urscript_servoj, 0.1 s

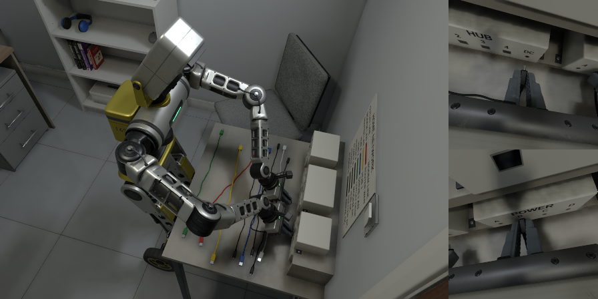R joints 83 24 -122 81 -144 44 -86, 594 -137 46, 64 1 -77, 2 -100 0, 11. L joints 79 5 -118 74 -141 57 -80, 566 1 47, 65 1 -76, 2 -100 0, 11. Torso joints 423. Base. Camera 502 -746 1285, -17 59 -79, 96 29 1
servoj([1.4503, 0.4272, -2.1339, 1.4215, -2.5055, 0.7659, -1.5058]) # right
rq_move(230) # right
servoj([1.3819, 0.0828, -2.0573, 1.2941, -2.4610, 1.0015, -1.3958]) # left
rq_move(230) # left
set_torso([0.423])
set_base([0.000, 0.000, 0.0000])

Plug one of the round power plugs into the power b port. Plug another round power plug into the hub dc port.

servoj([1.4595, 0.4244, -2.1571, 1.4334, -2.5368, 0.7635, -1.4609]) # right
rq_move(255) # right
servoj([1.3808, 0.0826, -2.0578, 1.2931, -2.4624, 1.0009, -1.3947]) # left
rq_move(255) # left
set_torso([0.424])
set_base([0.000, 0.000, 0.0002])
